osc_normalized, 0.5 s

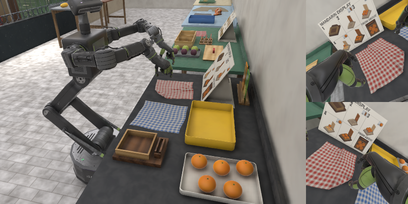R 528 -43 143, 1 17 -99, 100 -1 1, 44, tips 15 6 124, 15 87 125, 6 44 75, -10 40 66, -21 39 59. L 507 162 145, 0 -17 -98, -100 0 0, 45, tips 15 -6 124, 15 -88 126, 6 -43 74, -10 -41 66, -21 -39 60. Base. Camera 785 -1296 711, -22 83 -51, 97 24 -2

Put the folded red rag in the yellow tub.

[0.063, 0.001, -0.106, -0.001, 0.000, 0.013, 0.30, -0.001, 0.065, 0.000, 0.000, -0.049, 0.000, 0.000, 0.003, -0.008, 0.000, 0.000, -0.007, 0.000, 0.000, 0.000, 0.058, -0.015, -0.118, 0.011, -0.005, 0.028, 0.25, 0.000, -0.047, 0.000, 0.000, 0.045, 0.000, 0.000, -0.001, -0.013, 0.000, 0.000, 0.000, -0.004, 0.001, -0.006, 0.000, 0.000, 0.000]
